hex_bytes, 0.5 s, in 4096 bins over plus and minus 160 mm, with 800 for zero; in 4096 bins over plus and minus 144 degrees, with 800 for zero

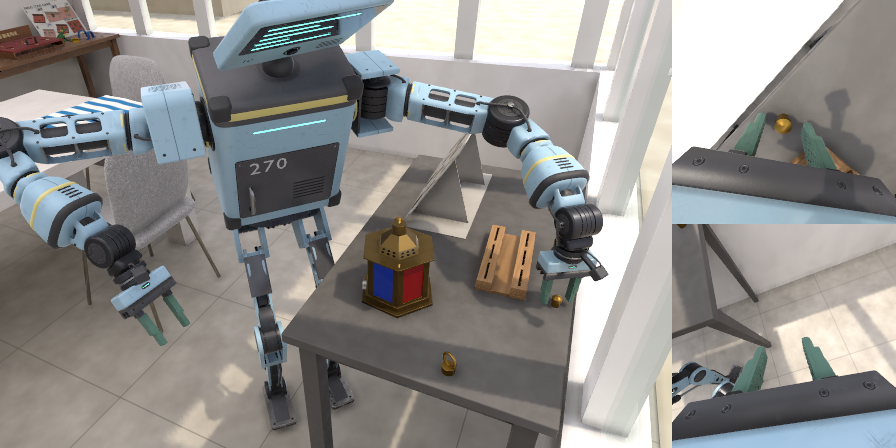R -364 706 700, 49 81 -32, -54 0 -84, 50. L 483 778 841, 0 100 0, -100 0 -9, 50. Base. Camera 806, -2 55 84, 100 4 0

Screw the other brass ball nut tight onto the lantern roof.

8008008008008008008C880480280E800800800E69800800800
